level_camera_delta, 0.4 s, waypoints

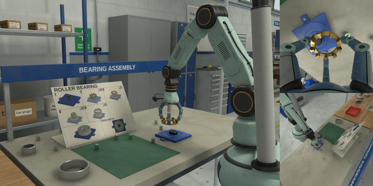R 162 361 1296, 0 100 0, 21 0 98, 84, tips 0 -52 147, 43 23 147, -42 23 146. Base. Camera 1327, 0 17 99, 100 -1 0

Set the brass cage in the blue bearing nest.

R514525468499491500485t500510499i482491497m518491497
